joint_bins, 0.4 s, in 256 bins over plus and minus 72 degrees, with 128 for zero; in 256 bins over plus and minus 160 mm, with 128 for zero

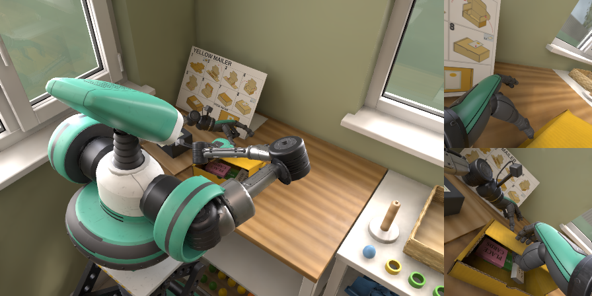R joints 103 18 -116 118 31 -77 110, 457 47 917, 27 3 -96, 95 12 27, 28, tips 16 38 120, 21 81 126, 4 82 124, -12 85 121, -28 94 108. L joints 41 27 -34 70 90 -42 12, 623 69 877, -6 -85 -52, -100 8 0, 96, tips 16 15 121, 24 -106 124, 6 -106 125, -10 -40 66, -21 -39 59. Torso joints 268. Base. Camera -333 -578 1886, 58 46 -67, 61 -79 -1

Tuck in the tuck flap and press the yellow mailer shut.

128 128 128 128 129 129 128 107 127 115 131 128 137 130 128 133 129 128 129 128 128 126 129 128 128 128 128 128 128 128 255 127 126 130 128 128 128 128 128 128 128 128 128 128 128 128 128 128 128 128
